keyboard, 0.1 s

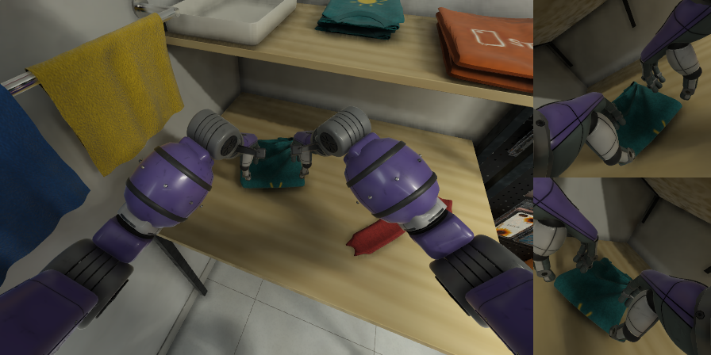R 87 455 422, -7 100 -1, -20 0 98, 44, tips 15 17 125, 21 76 125, 4 76 126, -13 77 121. L -42 454 415, 7 100 -1, -21 1 -98, 44, tips 15 -17 124, 21 -76 125, 4 -76 126, -12 -77 122. Base. Head 0 50. Camera 1343, 0 77 64, 100 0 0

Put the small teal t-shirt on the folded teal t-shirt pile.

R> f1 x2 thumb 0 3 0 index 0 -1 0 middle 0 -1 0 L> f2 x1 index 0 1 0 ring 0 1 0
